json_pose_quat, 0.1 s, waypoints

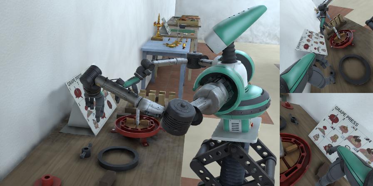R 558 3 125, -6 9 -99, 82 58 0, 96, tips 15 -11 123, 24 105 124, 6 105 125, -10 40 66, -22 39 59. L 468 442 213, 0 0 -100, -44 90 0, 33, tips 16 -23 124, 23 -71 125, 7 -70 126, -10 -41 66, -21 -39 60. Base. Camera -142 1408 697, 39 -86 -32, -91 -42 4
{"right": {"position": [0.558, 0.003, 0.125], "rotation": [0.046, -0.459, -0.887, -0.026], "gripper": 0.096, "thumb": [0.015, -0.011, 0.123], "index": [0.024, 0.105, 0.124], "middle": [0.006, 0.105, 0.125], "ring": [-0.010, 0.040, 0.066], "little": [-0.022, 0.039, 0.059]}, "left": {"position": [0.468, 0.442, 0.213], "rotation": [0.000, 0.224, -0.975, 0.001], "gripper": 0.033, "thumb": [0.016, -0.023, 0.124], "index": [0.023, -0.071, 0.125], "middle": [0.007, -0.070, 0.126], "ring": [-0.010, -0.041, 0.066], "little": [-0.021, -0.039, 0.060]}, "base": [0.000, 0.000, 0.000]}

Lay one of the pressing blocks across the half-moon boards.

{"right": {"position": [0.589, -0.020, 0.070], "rotation": [0.087, -0.566, -0.818, -0.060], "thumb": [0.015, -0.012, 0.123], "ring": [-0.010, 0.040, 0.065], "little": [-0.021, 0.039, 0.060]}, "left": {"thumb": [0.015, -0.022, 0.124], "index": [0.023, -0.070, 0.126]}}
